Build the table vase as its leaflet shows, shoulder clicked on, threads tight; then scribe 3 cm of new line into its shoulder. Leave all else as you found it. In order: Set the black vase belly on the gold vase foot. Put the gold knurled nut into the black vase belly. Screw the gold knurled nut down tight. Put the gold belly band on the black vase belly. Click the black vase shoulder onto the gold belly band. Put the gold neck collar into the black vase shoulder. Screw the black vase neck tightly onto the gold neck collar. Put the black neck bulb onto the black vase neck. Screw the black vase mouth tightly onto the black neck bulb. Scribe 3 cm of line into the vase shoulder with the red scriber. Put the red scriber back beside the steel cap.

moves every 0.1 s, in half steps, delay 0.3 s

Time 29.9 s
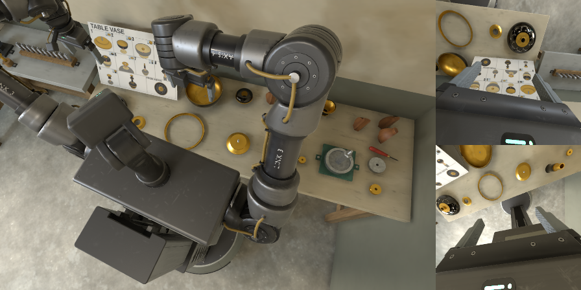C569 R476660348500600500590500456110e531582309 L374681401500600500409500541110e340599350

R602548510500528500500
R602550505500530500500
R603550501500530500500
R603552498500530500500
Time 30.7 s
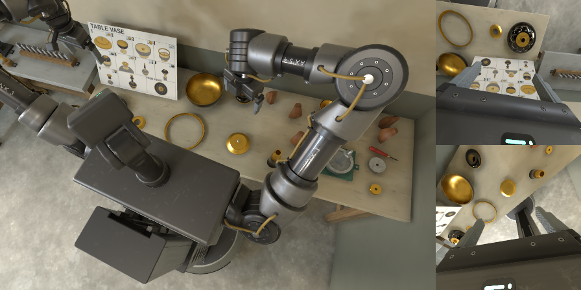C569 R513678351499600500568500426110e559592310 L375681401500600500409500541110e340599350

R600550481498530499500
R601552477500530500500
R600552471501532498500e566542454
R598552467501532498500e560540452
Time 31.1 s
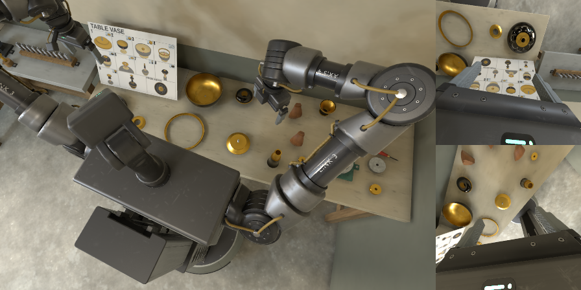C569 R534689348499600500549500413110e575600305 L375681401500600500409500541110e340599350

R595550465501530498500
R594550462500530500500
R592550458498530499500
R593552457498530499500
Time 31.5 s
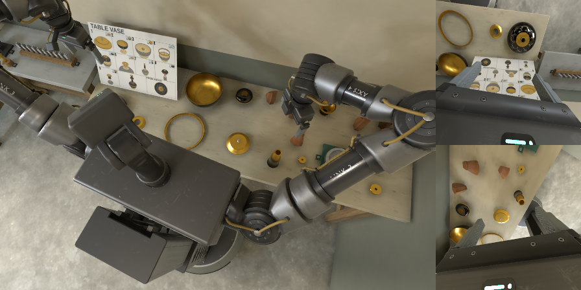C569 R555700342500600500528500404110e589609296 L375681401500600500409500541110e340599350

R590550454501530498500e543548435
R587548452501530498500e537546433
R575540455500526500500e529542440
R560534462498520499500e523538452
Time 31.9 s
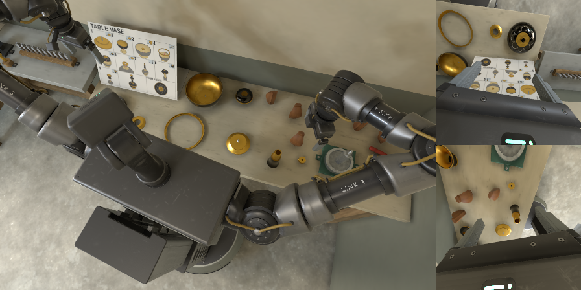C569 R574711334499600500507500400110e601620284 L375681401500600500409500541110e340599350

R539522474500512497500e512524469
R519512487501506498500e506512482
R507502498
R502500501500502500500
